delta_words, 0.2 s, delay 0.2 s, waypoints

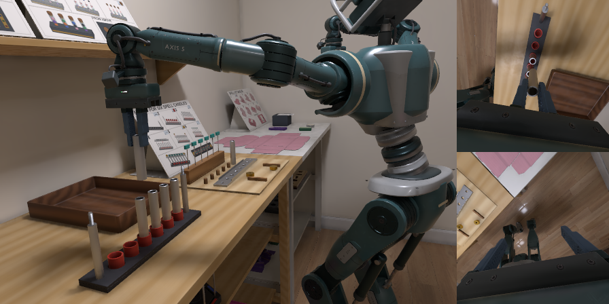R 439 34 1448, 0 100 0, 80 0 60, 110. L -204 131 718, 0 100 0, -92 0 40, 21. Base. Camera 377, -1 23 97, 100 5 0

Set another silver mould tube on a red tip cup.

R away 1 L left 20 down 60 near 60 cw 1 close 10 B500500500
